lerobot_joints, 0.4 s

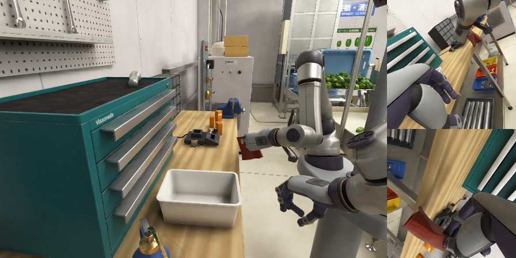R joints -48 47 124 -67 91 69, 397 -129 105, -18 -95 -24, 96 -11 -26, 0, tips 15 38 137, 23 55 138, 6 54 138, -11 28 70. L joints 19 20 97 40 61 -111, 441 285 80, 11 -25 -96, -35 89 -27, 30, tips 17 -28 137, 25 -74 138, 5 -75 138, -11 -31 88. Camera 747 703 464, -12 -94 -33, -99 12 -1
{"right_j1.pos": -48.2, "right_j2.pos": 46.7, "right_j3.pos": 124.2, "right_j4.pos": -67.5, "right_j5.pos": 90.8, "right_j6.pos": 68.8, "right_grip.pos": 0, "right_thumb_x.pos": 15.1, "right_thumb_y.pos": 38.0, "right_thumb_z.pos": 136.8, "right_index_x.pos": 22.7, "right_index_y.pos": 55.4, "right_index_z.pos": 138.2, "right_middle_x.pos": 5.5, "right_middle_y.pos": 54.0, "right_middle_z.pos": 137.6, "right_ring_x.pos": -11.0, "right_ring_y.pos": 27.9, "right_ring_z.pos": 70.3, "left_j1.pos": 19.5, "left_j2.pos": 20.5, "left_j3.pos": 97.4, "left_j4.pos": 39.8, "left_j5.pos": 60.7, "left_j6.pos": -111.1, "left_grip.pos": 28, "left_thumb_x.pos": 16.5, "left_thumb_y.pos": -28.2, "left_thumb_z.pos": 136.9, "left_index_x.pos": 24.6, "left_index_y.pos": -74.3, "left_index_z.pos": 137.5, "left_middle_x.pos": 5.5, "left_middle_y.pos": -74.9, "left_middle_z.pos": 137.6, "left_ring_x.pos": -10.9, "left_ring_y.pos": -30.6, "left_ring_z.pos": 88.5}

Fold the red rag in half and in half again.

{"right_j1.pos": -43.4, "right_j2.pos": 50.6, "right_j3.pos": 121.8, "right_j4.pos": -70.7, "right_j5.pos": 88.1, "right_j6.pos": 67.6, "right_grip.pos": 0, "right_thumb_x.pos": 19.5, "right_thumb_y.pos": 66.5, "right_thumb_z.pos": 125.7, "right_index_x.pos": 21.7, "right_index_y.pos": 39.5, "right_index_z.pos": 131.2, "right_middle_x.pos": 5.5, "right_middle_y.pos": 41.6, "right_middle_z.pos": 130.5, "right_ring_x.pos": -10.9, "right_ring_y.pos": 28.0, "right_ring_z.pos": 70.0, "left_j1.pos": 19.5, "left_j2.pos": 20.5, "left_j3.pos": 97.4, "left_j4.pos": 39.8, "left_j5.pos": 60.7, "left_j6.pos": -111.1, "left_grip.pos": 28, "left_thumb_x.pos": 16.7, "left_thumb_y.pos": -27.8, "left_thumb_z.pos": 136.9, "left_index_x.pos": 24.4, "left_index_y.pos": -74.4, "left_index_z.pos": 137.5, "left_middle_x.pos": 5.5, "left_middle_y.pos": -74.9, "left_middle_z.pos": 137.5, "left_ring_x.pos": -10.9, "left_ring_y.pos": -31.0, "left_ring_z.pos": 88.0}
